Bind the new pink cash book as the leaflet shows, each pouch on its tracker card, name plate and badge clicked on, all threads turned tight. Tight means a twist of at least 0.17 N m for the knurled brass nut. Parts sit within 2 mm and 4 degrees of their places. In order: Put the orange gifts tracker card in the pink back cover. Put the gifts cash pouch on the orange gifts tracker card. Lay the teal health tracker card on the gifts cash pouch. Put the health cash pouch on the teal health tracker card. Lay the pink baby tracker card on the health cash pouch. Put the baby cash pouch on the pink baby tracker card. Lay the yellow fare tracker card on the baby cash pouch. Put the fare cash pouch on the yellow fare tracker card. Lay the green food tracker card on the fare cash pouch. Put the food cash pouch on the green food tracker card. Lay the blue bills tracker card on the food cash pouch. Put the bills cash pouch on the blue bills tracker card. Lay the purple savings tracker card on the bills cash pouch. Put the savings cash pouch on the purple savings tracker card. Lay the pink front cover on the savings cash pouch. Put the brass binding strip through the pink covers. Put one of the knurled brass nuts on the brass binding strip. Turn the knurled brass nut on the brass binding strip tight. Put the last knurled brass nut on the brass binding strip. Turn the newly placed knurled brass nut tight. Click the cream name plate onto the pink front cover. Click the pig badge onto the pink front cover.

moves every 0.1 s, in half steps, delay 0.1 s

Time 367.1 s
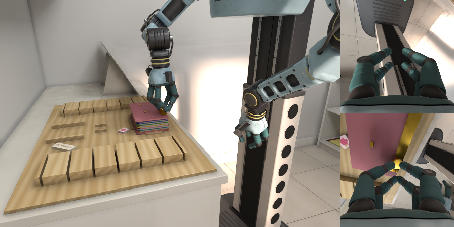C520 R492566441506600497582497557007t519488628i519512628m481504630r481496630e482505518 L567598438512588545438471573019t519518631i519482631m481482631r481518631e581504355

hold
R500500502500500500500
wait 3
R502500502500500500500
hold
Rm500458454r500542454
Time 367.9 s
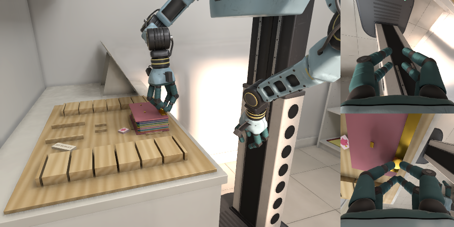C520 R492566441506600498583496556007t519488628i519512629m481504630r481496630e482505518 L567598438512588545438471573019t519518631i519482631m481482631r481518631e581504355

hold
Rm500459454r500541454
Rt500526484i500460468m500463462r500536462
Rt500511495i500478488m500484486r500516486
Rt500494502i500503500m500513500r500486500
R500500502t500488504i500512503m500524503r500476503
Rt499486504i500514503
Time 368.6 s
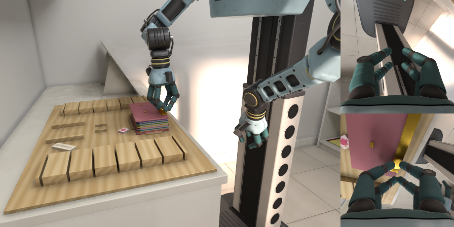C520 R492566441506600498582496557012t519485629i519513629m481512629r481487628e482505518 L567598438512588545438471573019t519518631i519482631m481482631r481518631e581504355

Rt499486503i500515503m500515502r500485502
Rt500496501i500507501r500495501
Rt500501500i500501500m500501500
R502504502m500499500r500501500
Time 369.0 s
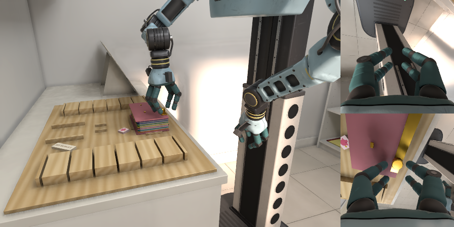C520 R491567441506600498582496556036t518474632i519526631m481527631r481473631e482505518 L567598438512588545438471573019t519518631i519482631m481482631r481518631e581504355

R502512502498500500500i500498500
R502516502m500498500r500502500
hold
R502504502498500498500
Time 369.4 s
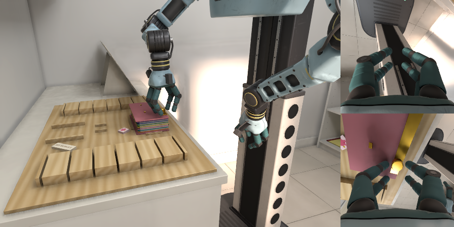C520 R492568441506600497582497556032t518476631i519524631m481526631r481474631e482505518 L567598438512588545438471573019t519518631i519482631m481482631r481518631e581504355

Rm500499500r500501500
hold
Rm500499500r500501500
R502500502500500500500
R504498499
R504496499t500500499
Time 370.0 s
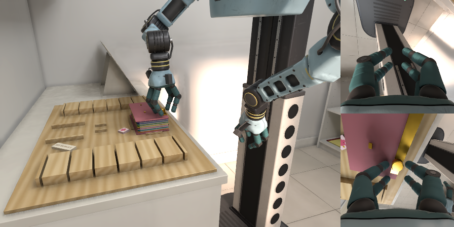C520 R492568441506600497582497556031t518476631i519524631m481524631r481476631e482506518 L567598438512588545438471573019t519518631i519482631m481482631r481518631e581504355

hold
hold
R502498502
Rt500500501
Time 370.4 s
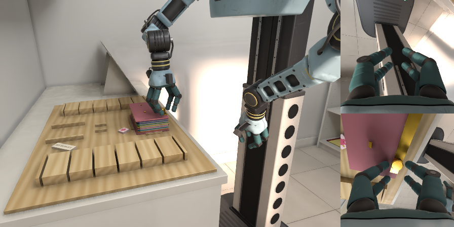C520 R492568441506600497582497557031t518476631i519524631m481524631r481476631e482506518 L567598438512588545438471573019t519518631i519482631m481482631r481518631e581504355

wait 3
R500498502
hold
hold
R500498502
hold
hold
Rt500506500i500494500m500495500r500505500
hold
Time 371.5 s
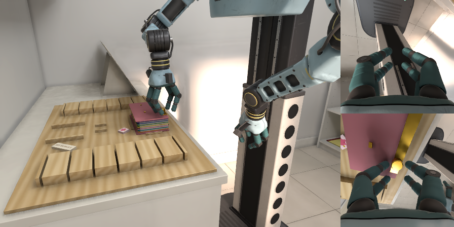C520 R492568441506600497582497556030t518477631i519523631m481523631r481477631e482505518 L567598438512588545438471573019t519518631i519482631m481482631r481518631e581504355

Rt500506500i500494500r500505500
Ri500494500m500495500r500505500
Rt500501499i500499499m500495500r500505500
Rr500505500
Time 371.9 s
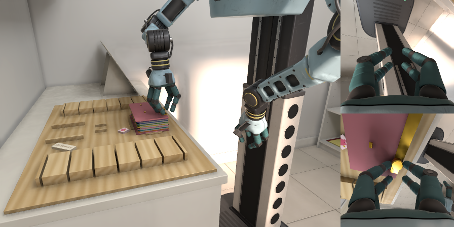C520 R492568441506600497582497556021t518481632i519519632m481518631r481482631e482505518 L567598438512588545438471573019t519518631i519482631m481482631r481518631e581504355

Rm500495500r500505500
Rm500495500r500505500
Rr500505500
Rt500501500i500499500m500495500r500505500
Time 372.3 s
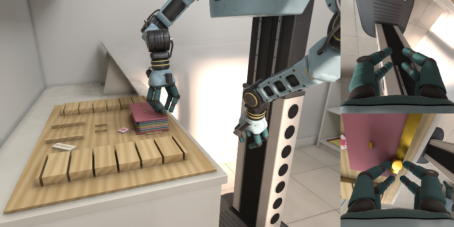C520 R492568441506600497582497557023t518481631i519520631m481513631r481488631e482505518 L567598438512588545438471573019t519518631i519482631m481482631r481518631e581504355

Ri500500501m500495500r500505500
Rr500505500
Rm500495500r500505500
Rt500502499i500497499m500499499r500502499
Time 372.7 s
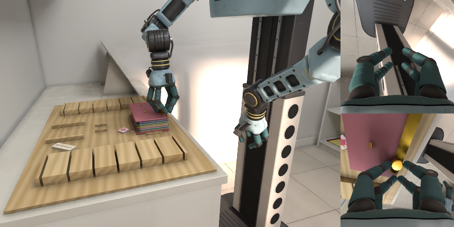C520 R492568441506600497582497557023t518481631i519520632m481508631r481493631e482505518 L567598438512588545438471573019t519518631i519482631m481482631r481518631e581504355

Rt500518493i500473488m500477486r500523486
Rt500531483i500455470m500461467r500539466
R502500502500502500500t500537475i500450456m500455453r500544452
R502498500500508500500
R500496500500514500500t500535477i500451456r500543453
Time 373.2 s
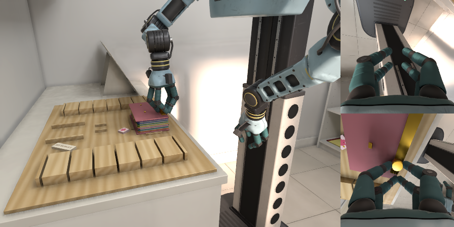C520 R492568441506600497583497556016t518484630i519517631m481505629r481496630e482505519 L567598438512588545438471573019t519518631i519482631m481482631r481518631e581504355

R500496500500522500500
R500496500500526500500
R500496500500524500500
R500496500500520500500
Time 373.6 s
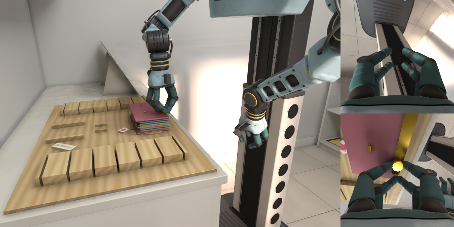C520 R491568441506600496589496546016t517485629i519517631m481505629r481496630e483506519 L567598438512588545438471573019t519518631i519482631m481482631r481518631e581504355

R500496500500514502500
R502496500500514502500
R502496500500512502500
R502496500500512500500
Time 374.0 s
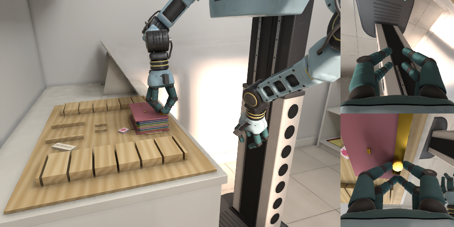C520 R491568440505600495592497539016t517485629i519517631m481505629r481496630e484507519 L567598438512588545438471573019t519518631i519482631m481482631r481518631e581504355

R502496502500512500500
R502496502500512500500
R502496500500512500500
R500496500500514500500
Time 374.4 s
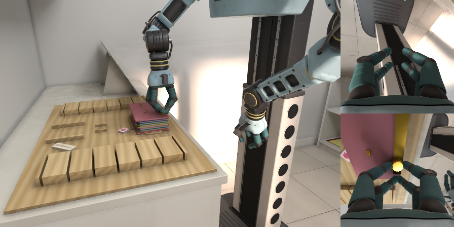C520 R491568440505600495594497534016t517485629i519517631m481505629r481496630e484507519 L567598438512588545438471573019t519518631i519482631m481482631r481518631e581504355

R502498502500500500500
Rt502534478i499451455
hold
hold
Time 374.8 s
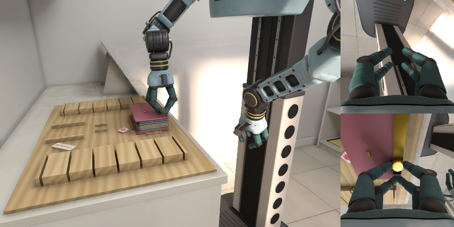C520 R491568440506600495594497533016t518485629i519517631m481505629r481496630e484507519 L567598438512588545438471573019t519518631i519482631m481482631r481518631e581504355

hold
Rt501530482i499454464m500460463r500540462
Rt500514494i499477489m500480488r500520488
Rt500499500i500501500m500501500r500499500
Rt500497500i500503500m500503500r500497500
Rt500496500i500505500m500504500r500496500
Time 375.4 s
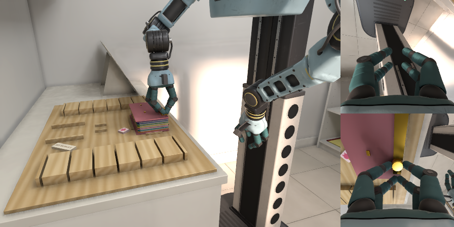C520 R491568440505600495594497533021t518482630i519519631m481507630r481494630e484507519 L567598438512588545438471573019t519518631i519482631m481482631r481518631e581504355

Rt500490500i500509499m500515500r500483500
Rt500489501i500508500m500516501r500483501
Rt500494501i500503500
Rt500501501
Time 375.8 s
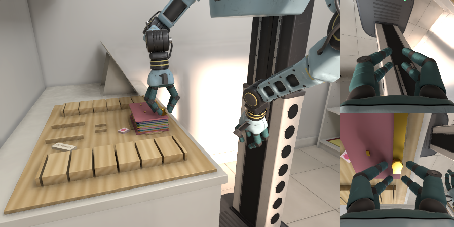C520 R491568440505600495594497533039t518472631i519527631m481521631r481479631e484507519 L567598438512588545438471573019t519518631i519482631m481482631r481518631e581504355

R502490502m500504500r500497500
R502478502500498500500r500498500
R499466516500490500500
R494462537498480500500
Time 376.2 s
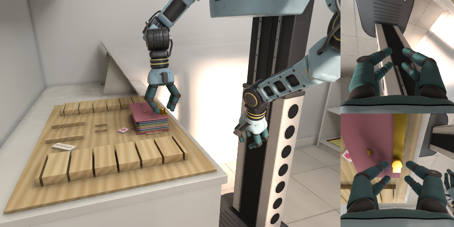C520 R491565441505600495594497534034t518475631i519525631m481525631r481475631e483506520 L567598438512588545438471573019t519518631i519482631m481482631r481518631e581504355

R488470577498460500500
R482482614498442500500
R478492641500426500500
R476498654500420500500
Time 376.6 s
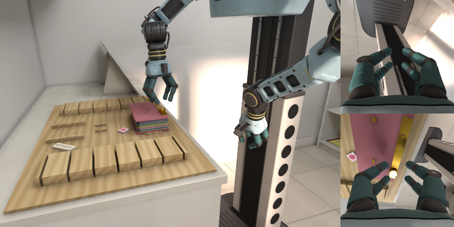C520 R488562453506600495584498555034t518475631i519525631m481525631r481475631e482501530 L567598438512588545438471573019t519518631i519482631m481482631r481518631e581504355

R475500658500416500500
R475500658500416500500
R474498656500416500500
R476498656500416500500
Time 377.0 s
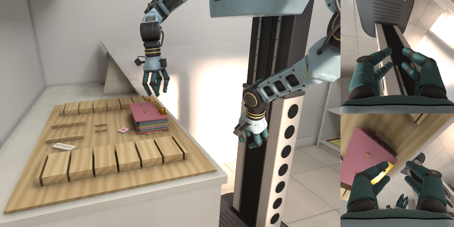C520 R484562480508600498549498587034t518475631i519525631m481525631r481475631e484487551 L567598439512588545438471573019t519518631i519482631m481482631r481518631e581504355

R474498656498416500500
R474500656498418500500
R476510644500424500500
R480526627500432500500
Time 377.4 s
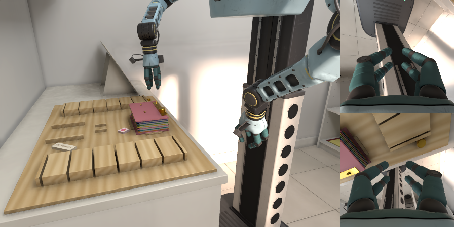C520 R479562508508600500498500600034t518475631i519525631m481525631r481475631e494465569 L567598439512588545438471573019t519518631i519482631m481482631r481518631e581504355

R485546598500448500500
R490562566500464500500
R496562537500478502500
R499552516
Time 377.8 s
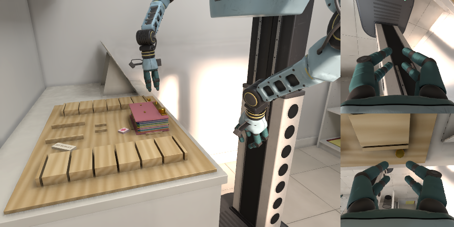C520 R477570521508600502475500597034t518475631i519525631m481525631r481475631e497462570 L567598439512588545438471573019t519518631i519482631m481482631r481518631e581504355

R501532506
hold
hold
hold
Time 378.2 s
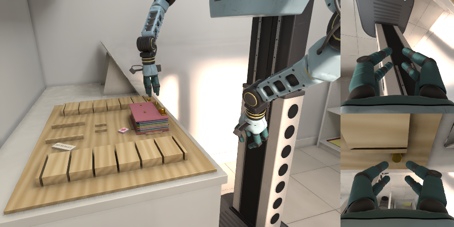C520 R476575523508600502472500596034t518475631i519525631m481525631r481475631e496465569 L567598439512588545438471573019t519518631i519482631m481482631r481518631e581504355

hold
hold
hold
R504498497
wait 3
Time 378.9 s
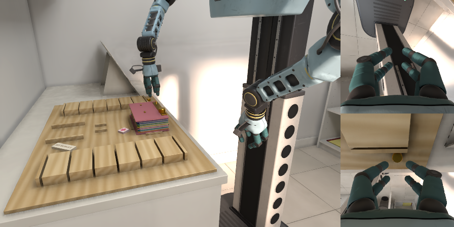C520 R476575522507600502472500596034t518475631i519525631m481525631r481475631e496465569 L567598439512588545438471573019t519518631i519482631m481482631r481518631e581504355

R505494503502506500500
R509490507502514502500
R511486508504518501500
R511484508504520501500
R509488507
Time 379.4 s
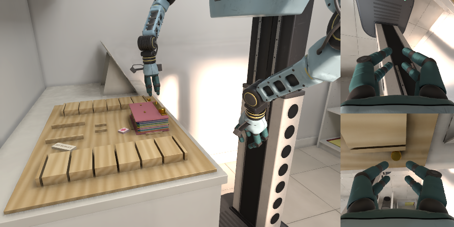C520 R477574523507600503478499597034t518475631i519525631m481525631r481475631e496464570 L567598439512588545438471573019t519518631i519482631m481482631r481518631e581504355

hold
hold
R502498500500502500500
hold
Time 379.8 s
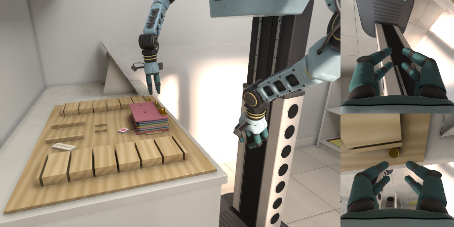C520 R478573524507600504483497599034t518475631i519525631m481525631r481475631e497463570 L567598439512588545438471573019t519518631i519482631m481482631r481518631e581504355

hold
hold
Rt500496501i500504501m500504501r500496501
Rt500478502i500521502m500522502r500478502
Rt501457497i500547496m500547496r500453496
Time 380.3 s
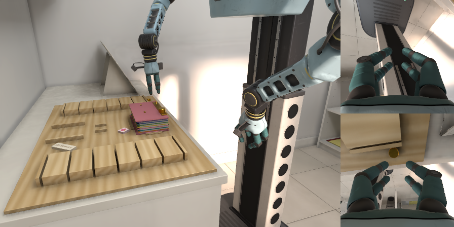C520 R478572524507600504484497599035t518474631i519526631m481526631r481475631e497463570 L567598439512588545438471573019t519518631i519482631m481482631r481518631e581504355

Rt501443485i500560484m500558486r500441485
Rt500452480i500552479m500551479r500448479
Rt500470483m500532482r500468482
hold
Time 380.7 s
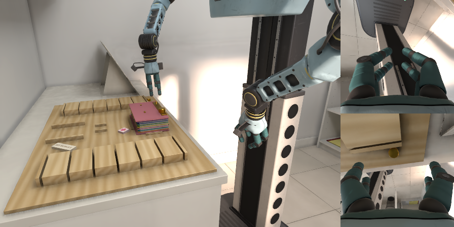C520 R478572524507600504484497599112t519418622i519580623m481579624r481420624e497463570 L567598439512588545438471573019t519518631i519482631m481482631r481518631e581504355

hold
hold
R504500501502506500500
R509500505502512500500
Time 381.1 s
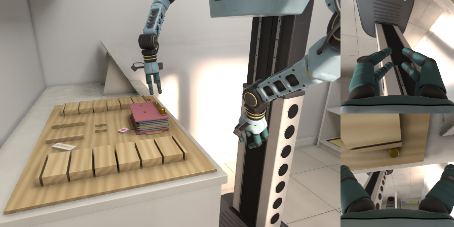C520 R478572524507600504484497599112t519405613i519594613m481594613r481406613e497463570 L567598439512588545438471573019t519518631i519482631m481482631r481518631e581504355

R516500512506526501500
R521500517508540501500
R530500524512558500500
R535500531516572499500
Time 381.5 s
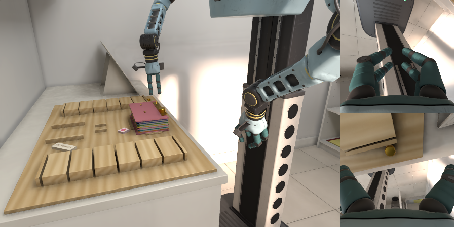C520 R480573526508600506497495600112t519405613i519594613m481594613r481406613e497462570 L567598439512588545438471573019t519518631i519482631m481482631r481518631e581504355

R542500534518582499500
R542502534518584497500
R537502530516576497500
R530500526514562498500
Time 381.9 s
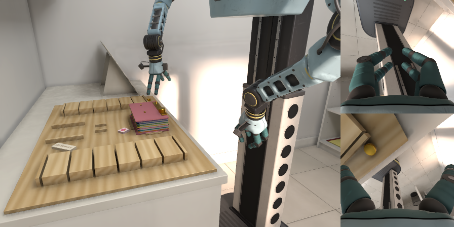C520 R486573531512599510539486591112t519405613i519594613m481594613r481406613e498460571 L567598439512588545438471573019t519518631i519482631m481482631r481518631e581504355

R523500519510544500500
R516500512508530501500
R509500507504516499500
hold
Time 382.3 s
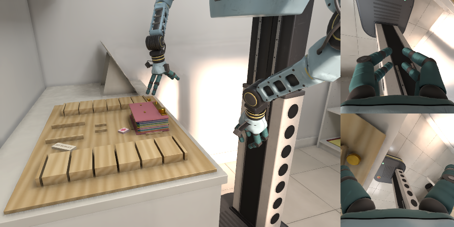C520 R490573535516598513566480573112t519405613i519594613m481594613r481406613e499459571 L567598439512588545438471573019t519518631i519482631m481482631r481518631e581504355

R502498502500502500500
R502498500
hold
hold
R502502500
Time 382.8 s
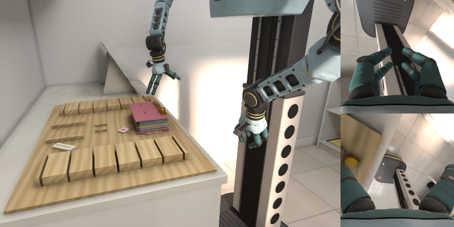C520 R491573535516598513567479571112t519405613i519594613m481594613r481406613e499459572 L567598439512588545438471573019t519518631i519482631m481482631r481518631e581504355

R502504500
R502508498
R502510498
R502512498
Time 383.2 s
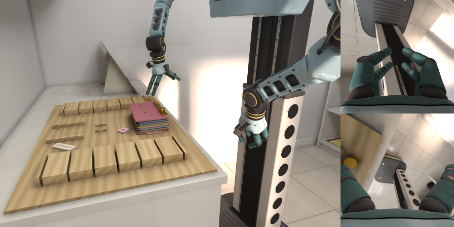C520 R491574535516598513567479571112t519405613i519594613m481594613r481406613e499459571 L567598439512588545438471573019t519518631i519482631m481482631r481518631e581504355

R502512500
R502512500
R502512500
R502512500
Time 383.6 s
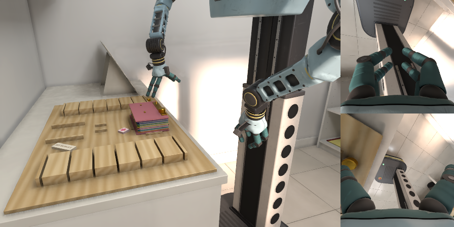C520 R490577535516598513567479571112t519405613i519594613m481594613r481406613e498462571 L567598439512588545438471573019t519518631i519482631m481482631r481518631e581504355

R502512500
R502510500
R502510500
R502508500
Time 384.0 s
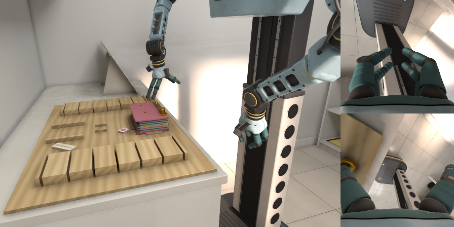C520 R490579535516598513567479572112t519405612i519594613m481594613r481406613e497463571 L567598439512588545438471573019t519518631i519482631m481482631r481518631e581504355

R504506499
R502498500
Rt500502502
Rt500503502
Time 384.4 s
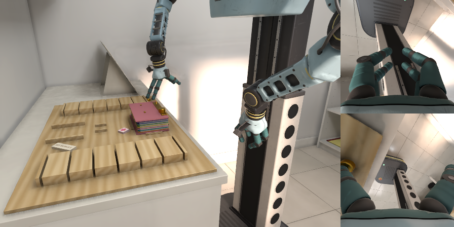C520 R491579535516598513567480572112t519404612i519594613m481594613r481406613e497463571 L567598439512588545438471573019t519518631i519482631m481482631r481518631e581504355

hold
hold
hold
hold
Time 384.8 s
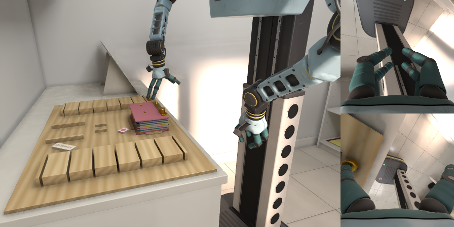C520 R490578535516598512567480572112t519409615i519594613m481594613r481406613e497463571 L567598438512588545438471573019t519518631i519482631m481482631r481518631e581504355

R504502501t500497498
Rt500497497
Rt500497498
R502502500
Rt500499499
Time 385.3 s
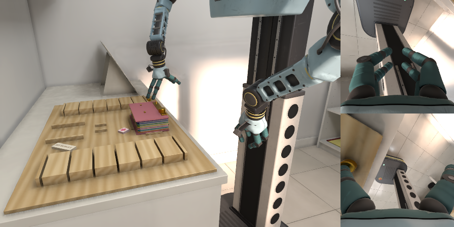C520 R491579535516598512567480572112t519405613i519594613m481594613r481406613e497463571 L567598439512588545438471573019t519518631i519482631m481482631r481518631e581504355

R502504500
R506502499t500501500
R512502496
R519502495
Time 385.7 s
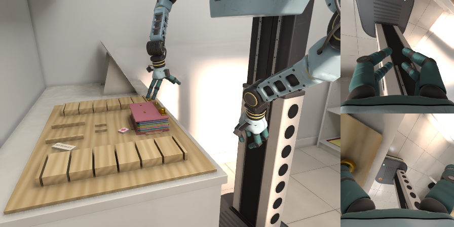C520 R491579535516598512567480572112t519406613i519594613m481594613r481406613e497463571 L567598439512588545438471573019t519518631i519482631m481482631r481518631e581504355

R524504496
R522504499
R516504499t499497497
hold
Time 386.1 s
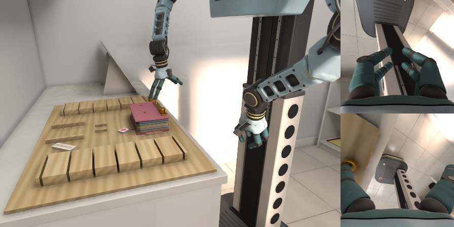C520 R493579534515598512567481572112t519408615i519594613m481594613r481406613e498463571 L567598439512588545438471573019t519518631i519482631m481482631r481518631e581504355

Rt499496496
hold
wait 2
Rt500496497
hold
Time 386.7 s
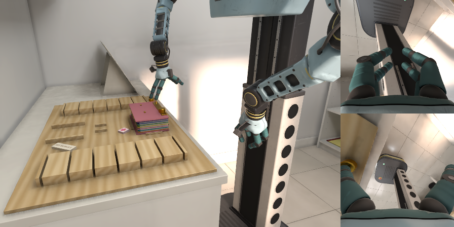C520 R494579534515598512567481571112t518406613i519594613m481594613r481406613e498463571 L567598439512588545438471573019t519518631i519482631m481482631r481518631e581504355

Rt500497497
hold
Rt500501501
Rt500502501
R500492498500498500500t500502502
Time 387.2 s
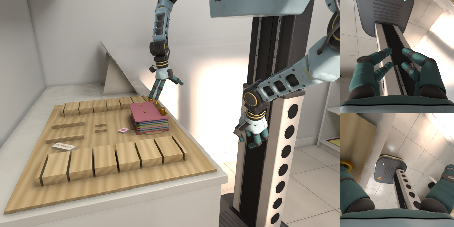C520 R494579534516598512567480572112t518403610i519594613m481594613r481406613e498464571 L567598439512588545438471573019t519518631i519482631m481482631r481518631e581504355

R500482498500494498500t500502501
R493472493498482498500
R481460483494462499500t500499499
R476458477492452501500
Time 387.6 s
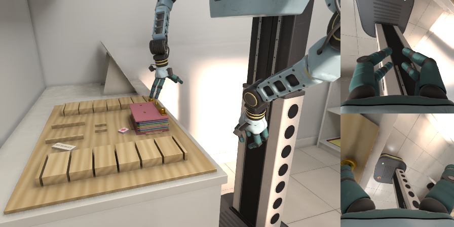C520 R494577534516598512564480574112t518409615i519594613m481594613r481406613e498462571 L567598439512588545438471573019t519518631i519482631m481482631r481518631e581504355

R479464481492456501500
R486476486494468501500
R493488493t500499499
hold
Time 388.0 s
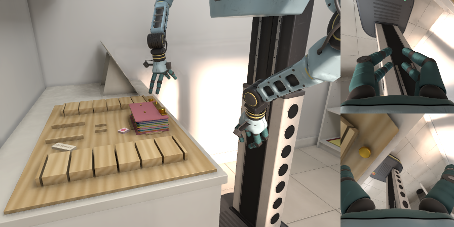C520 R490571531512599511544484588112t518406613i519594613m481594613r481406613e499459571 L567598439512588545438471573019t519518631i519482631m481482631r481518631e581504355

hold
hold
hold
Rt500503503i500496504m500497503r500504503
Rt500512510i500487510m500488510r500512510
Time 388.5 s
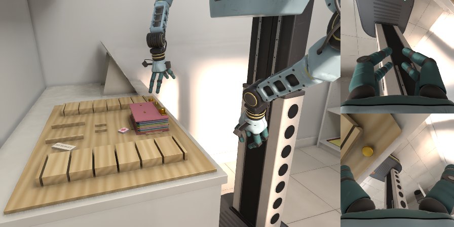C520 R489571530512599511542485590112t518406613i519594613m481594613r481406613e499459571 L567598439512588545438471573019t519518631i519482631m481482631r481518631e581504355

Rt500522515i500478515m500478515r500522515
Rt500524514i500475515m500475515r500524515
Rt500517509r500519510
hold
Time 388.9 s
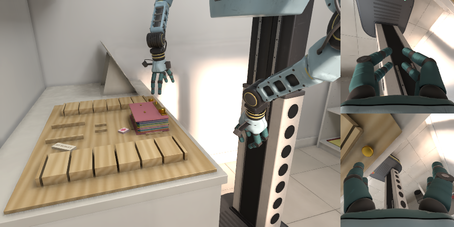C520 R489571530512599511542485590112t518431630i519571629m481571629r481429629e499459571 L567598439512588545438471573019t519518631i519482631m481482631r481518631e581504355

hold
Rm500498501
Rt500506500i500493501m500492501r500507501
R500500498498496502500t500512500i500487500m500487500r500513500
R497502494498490500500t500512500i500488500m500487500r500512500
